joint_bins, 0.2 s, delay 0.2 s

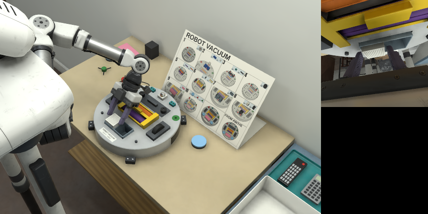R joints -65 107 103 124 53 93 -51, 503 41 886, -61 0 -79, 0 -100 0, 57. Torso joints 605. Base. Camera -35 -748 1906, 49 50 -72, 71 -70 0

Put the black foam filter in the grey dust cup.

127 134 118 127 119 134 131 138 128 128 128 128
